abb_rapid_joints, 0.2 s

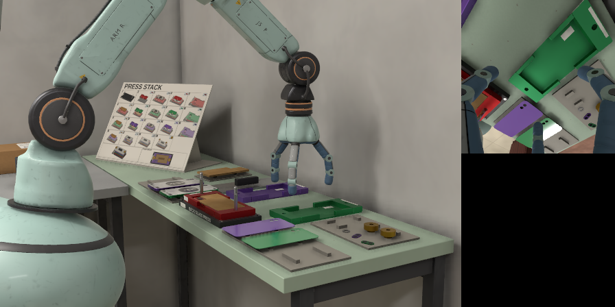R joints 33 23 103 8 46 60, 392 -261 83, 0 0 -100, -14 -99 0, 125, tips 0 -70 147, 61 35 146, -61 35 147. Torso joints 206. Base. Camera -693 -953 374, 76 62 -17, 63 -78 -2
MoveAbsJ [32.7,22.8,102.9,7.7,45.8,60.2], vmax, fine, tool0;
g_MoveTo 124.9;
Set_thumb [0.0,-70.5,146.6];
Set_index [61.0,35.1,146.4];
Set_middle [-61.2,35.2,146.5];
Set_torso [205.8];
Set_base [0.0,0.0,0.0];

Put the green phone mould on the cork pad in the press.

MoveAbsJ [33.7,27.6,100.4,8.2,43.3,69.7], vmax, fine, tool0;
g_MoveTo 124.7;
Set_thumb [0.0,-70.2,146.6];
Set_index [60.6,35.5,146.3];
Set_middle [-61.2,35.3,146.2];
Set_base [-0.1,0.0,0.0];
